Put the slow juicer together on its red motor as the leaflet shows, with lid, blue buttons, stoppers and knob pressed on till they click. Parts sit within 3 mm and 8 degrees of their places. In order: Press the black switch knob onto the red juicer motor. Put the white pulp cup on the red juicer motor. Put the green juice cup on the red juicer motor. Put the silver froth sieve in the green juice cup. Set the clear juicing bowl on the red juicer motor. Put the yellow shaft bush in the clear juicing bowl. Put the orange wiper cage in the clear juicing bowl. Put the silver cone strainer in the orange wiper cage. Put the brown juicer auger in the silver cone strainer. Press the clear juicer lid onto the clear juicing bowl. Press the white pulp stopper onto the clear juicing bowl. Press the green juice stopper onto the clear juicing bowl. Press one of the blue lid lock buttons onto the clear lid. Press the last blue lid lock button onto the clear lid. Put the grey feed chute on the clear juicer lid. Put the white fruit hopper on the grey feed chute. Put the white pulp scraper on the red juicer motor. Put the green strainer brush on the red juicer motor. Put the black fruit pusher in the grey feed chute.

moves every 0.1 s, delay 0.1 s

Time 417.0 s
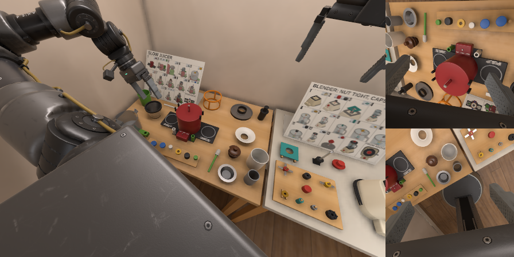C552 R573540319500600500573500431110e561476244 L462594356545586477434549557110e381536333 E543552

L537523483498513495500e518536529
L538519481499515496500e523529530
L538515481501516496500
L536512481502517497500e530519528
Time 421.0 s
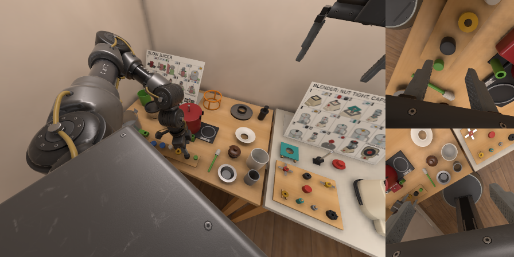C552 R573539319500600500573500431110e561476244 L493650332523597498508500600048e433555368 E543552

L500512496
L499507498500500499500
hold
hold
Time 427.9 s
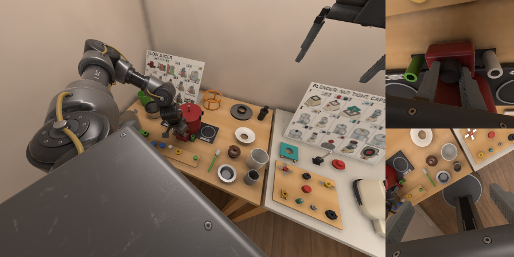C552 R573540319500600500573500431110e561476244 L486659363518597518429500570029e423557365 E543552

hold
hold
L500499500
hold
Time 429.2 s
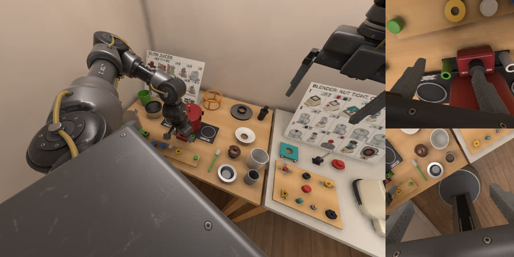C552 R565555298500600500573500431110e571468228 L495648347515598511438500578083e445551371 E543552

R488521469e521500488 L551494480498511503500e569492502
R490514477e519503494 L553493484498511503500e564492497
R494510484 L553494486498511503500e560492493
R497506492 L555494487498511503500
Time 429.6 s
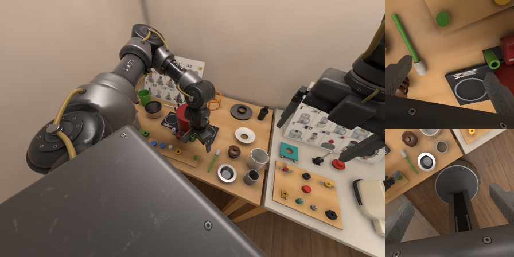C552 R560563286500600500573500432110e577468224 L516645339511599506451500587104e472547370 E543552

L553495486499510503500
R500500500 L552494485499510503500
L552494484499511503500
L553494484499511503500e549494478
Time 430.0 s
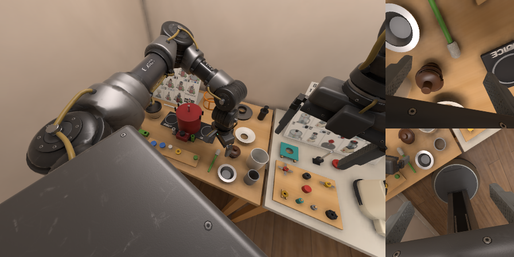C552 R560564285500600500573500431110e577468224 L538643333507600503464500593104e494546363 E543552

L553494485499510502500e547494475
L554494486499510502500e546494472
L551494486499510503500
L546495487500510503500
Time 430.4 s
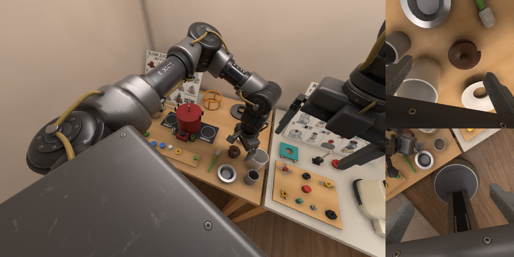C552 R560564285500600500573500431110e577468224 L560641327503600500478500598104e513544352 E543552

L540495489500508502500
L531496492500506501500
L522497495500504500500
L511499498500502500500
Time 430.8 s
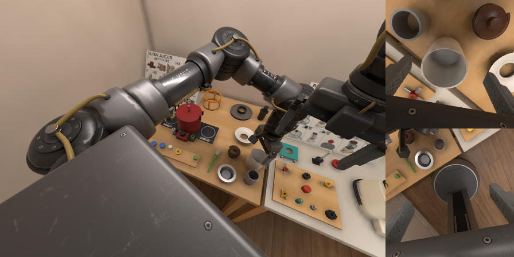C552 R560564285500600500573500431110e577468224 L575639323500600500489500599104e524544342 E543552

hold
hold
hold
hold
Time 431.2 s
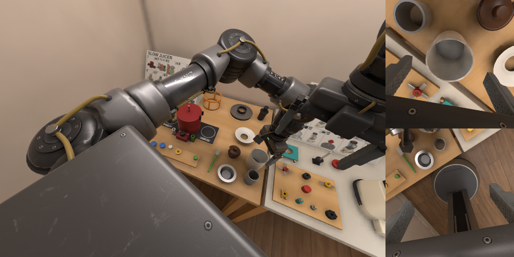C552 R560564285500600500573500431110e577468224 L577639322500600500490500600104e525544341 E543552

L500510500
L500519500
L499523500
L500520500
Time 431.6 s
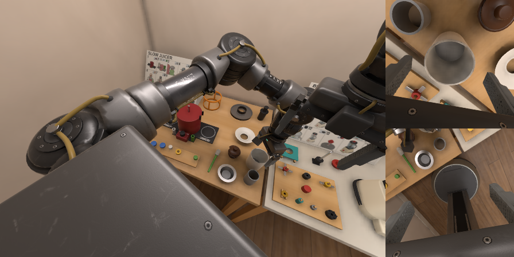C552 R560564285500600500573500431110e577468224 L577644323500600500490500600104e526548341 E543552

L500518500
L500514500501500500471
L500509500
L500504499
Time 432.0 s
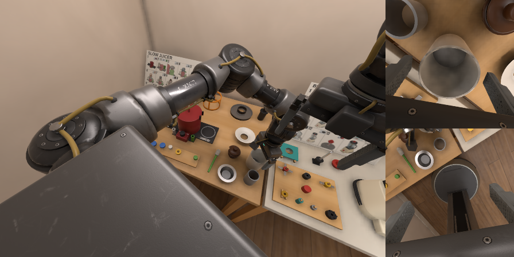C552 R560564285500600500573500431110e577468224 L577651322499600500490500600104e526553340 E543552

L500501500
hold
hold
L498482502e497483504
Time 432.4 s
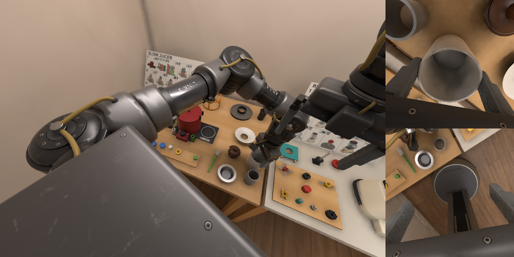C552 R560564285500600500573500431110e577468224 L577652322500600500490500600079e526553340 E543552

L494464504
L486454510
L476455516
L468459523
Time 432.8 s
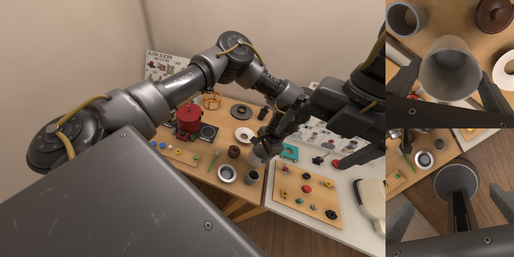C552 R560564285500600500573500431110e577468224 L573638325500600501490499600079e520540346 E543552

L463464526e462470525
L460469528e459473524
L458472529e457477522
L457474529500500501500
